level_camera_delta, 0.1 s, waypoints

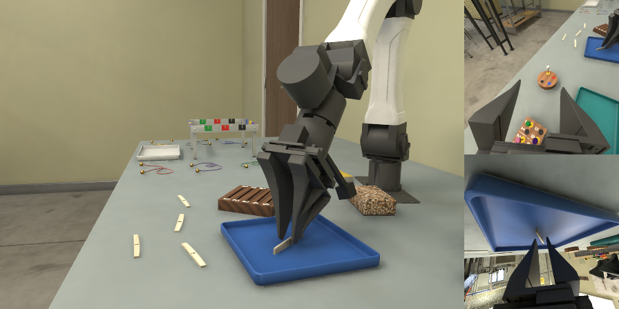R 76 196 465, -42 75 -50, 77 0 -64, 18. L 25 93 87, -60 45 67, 80 26 54, 75. Camera 217, 0 19 98, 100 1 0

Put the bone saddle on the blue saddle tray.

R501502501502500500501
